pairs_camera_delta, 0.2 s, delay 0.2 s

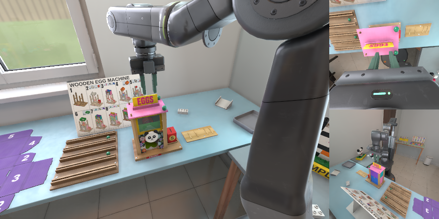R -56 -72 551, 3 84 54, 96 -18 22, 28. Base. Camera 1303, -3 -84 -54

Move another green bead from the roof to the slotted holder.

position x=+54 y=+46 z=+14 rotation rx=-0.1 ry=+0.1 rz=-0.2 | base forward=+0 left=+0 turn_left=+0.0
